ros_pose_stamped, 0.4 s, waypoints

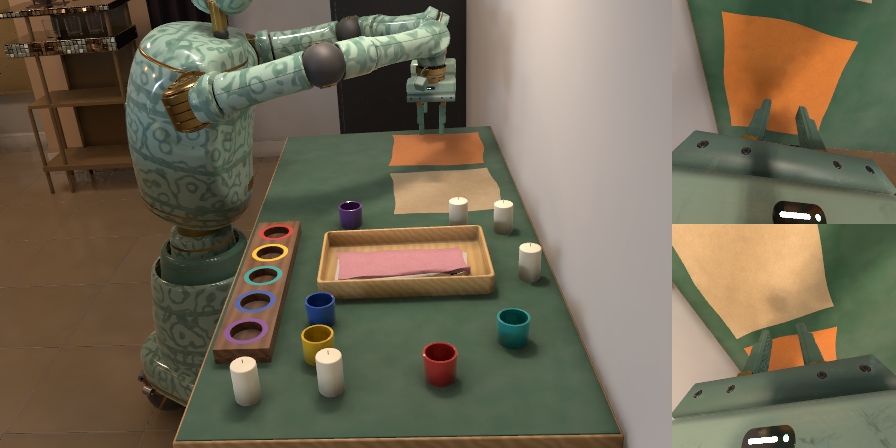R 644 -70 921, -1 -1 -100, -100 4 1, 36. L 651 107 922, 0 0 -100, -100 6 0, 36. Base. Camera 644 -1677 1467, -14 89 -44, 99 12 -8
right_pose: {position: {x: 0.6435, y: -0.0697, z: 0.9209}, orientation: {x: 0.692, y: -0.722, z: -0.002, w: 0.006}}
right_gripper: {position: 0.0359}
left_pose: {position: {x: 0.6512, y: 0.1066, z: 0.9216}, orientation: {x: -0.685, y: 0.728, z: -0.003, w: 0.001}}
left_gripper: {position: 0.0356}
base: {forward: 0.0000, left: 0.0000, turn_left: 0.000}

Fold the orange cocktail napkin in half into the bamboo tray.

right_pose: {position: {x: 0.6432, y: -0.0705, z: 0.9211}, orientation: {x: 0.692, y: -0.722, z: -0.002, w: 0.005}}
left_pose: {position: {x: 0.6507, y: 0.1058, z: 0.9222}, orientation: {x: -0.685, y: 0.728, z: -0.002, w: 0.001}}
base: {forward: -0.0074, left: 0.0621, turn_left: 0.014}
